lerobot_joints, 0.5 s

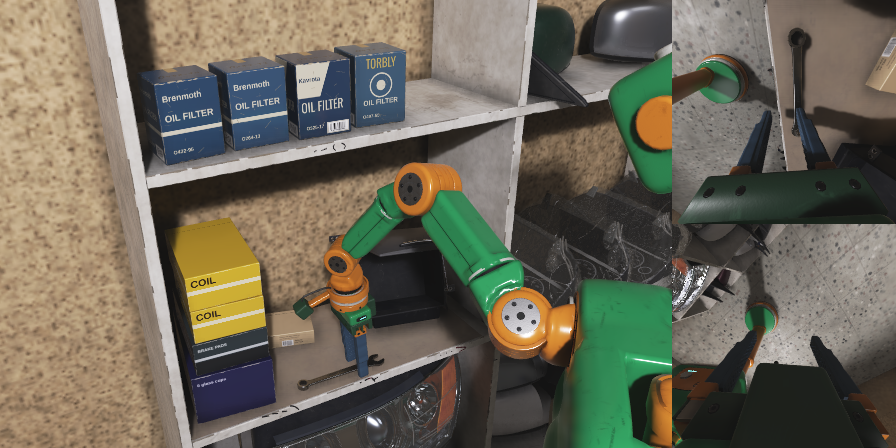R joints 153 -3 141 44 21 115 154, 346 -252 369, 0 0 -100, 0 -100 0, 80. L joints 133 35 131 90 37 41 50, 269 450 39, 10 -4 -99, 71 70 4, 36. Torso joints 902. Camera -578 184 743, 85 30 -44, 32 -95 -3
{"right_j1.pos": 153.2, "right_j2.pos": -3.3, "right_j3.pos": 140.6, "right_j4.pos": 43.8, "right_j5.pos": 21.1, "right_j6.pos": 115.0, "right_j7.pos": 153.9, "right_grip.pos": 100, "left_j1.pos": 133.4, "left_j2.pos": 35.4, "left_j3.pos": 131.2, "left_j4.pos": 89.9, "left_j5.pos": 36.8, "left_j6.pos": 40.5, "left_j7.pos": 49.6, "left_grip.pos": 45, "t1.pos": 901.6}

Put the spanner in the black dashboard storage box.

{"right_j1.pos": 153.3, "right_j2.pos": -3.3, "right_j3.pos": 140.6, "right_j4.pos": 43.9, "right_j5.pos": 21.1, "right_j6.pos": 115.0, "right_j7.pos": 153.9, "right_grip.pos": 100, "left_j1.pos": 123.5, "left_j2.pos": 39.3, "left_j3.pos": 136.8, "left_j4.pos": 77.6, "left_j5.pos": 37.3, "left_j6.pos": 43.7, "left_j7.pos": 53.1, "left_grip.pos": 45, "t1.pos": 901.6}
